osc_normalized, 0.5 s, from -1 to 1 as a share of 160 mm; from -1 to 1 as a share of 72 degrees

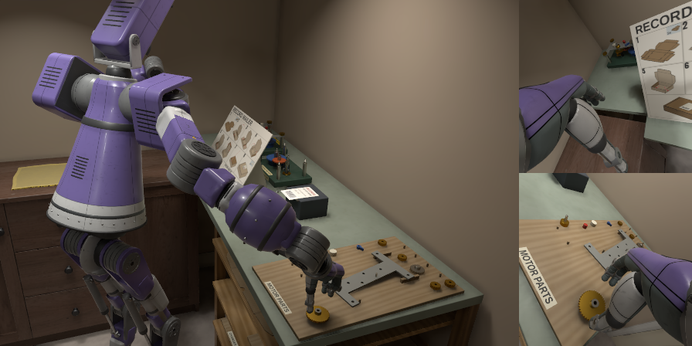R -68 -693 70, 0 0 -100, 99 -17 0, 63, tips 15 8 125, 24 86 125, 6 85 125, -10 41 66. L 496 175 245, 0 0 -100, -100 0 0, 96, tips 15 12 123, 21 -106 124, 4 -106 125, -13 -107 122. Base. Camera -848 -932 725, 81 43 -39, 48 -87 4

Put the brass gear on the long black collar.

[-0.002, -0.006, -0.233, -0.007, 0.000, -0.001, -0.30, 0.000, 0.000, 0.000, 0.000, 0.000, 0.000, 0.000, 0.000, 0.000, 0.000, 0.000, 0.000, 0.000, 0.000, 0.000, 0.000, 0.000, 0.000, -1.00, 0.000, 0.000, 0.000, 0.000, 0.000, 0.000, 0.000, 0.000, 0.000, 0.000, 0.000, 0.000, 0.000, 0.000, 0.000]
